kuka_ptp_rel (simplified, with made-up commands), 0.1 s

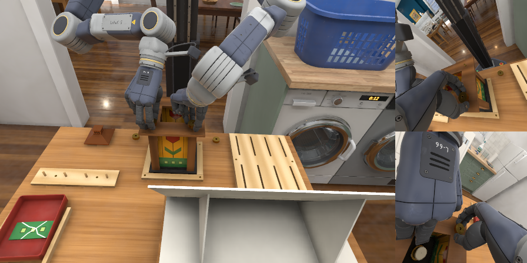R joints 22 46 -79 95 9 -92 76, 503 -52 187, 0 1 -100, 96 -27 0, 21, tips 14 28 124, 24 64 125, 6 64 125, -10 43 56, -22 42 51. L joints 5 72 -81 35 103 -102 -125, 504 57 188, 0 -1 -100, 91 41 -1, 21, tips 17 -28 124, 24 -65 125, 6 -64 125, -10 -42 56, -22 -42 51. Torso joints 755. Base. Camera 973 46 577, -74 4 -67, 0 100 6

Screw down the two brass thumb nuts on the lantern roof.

R: PTP_REL {A1 5.32, A2 0.79, A3 -2.75, A4 1.92, A5 4.23, A6 7.59, A7 -10.28}
R: GRIP(25.3)
R: SET_thumb({thumb_x -0.1, thumb_y -2.0, thumb_z 0.2})
R: SET_index({index_x 0.1, index_y 1.3, index_z 0.1})
R: SET_middle({middle_x 0.0, middle_y 1.5, middle_z 0.2})
L: PTP_REL {A1 4.85, A2 -1.70, A3 0.96, A4 5.95, A5 0.34, A6 5.18, A7 10.43}
L: GRIP(25.3)
L: SET_thumb({thumb_x 0.1, thumb_y 1.6, thumb_z 0.2})
L: SET_index({index_x 0.1, index_y -1.0, index_z 0.4})
L: SET_middle({middle_x 0.0, middle_y -1.1, middle_z 0.1})
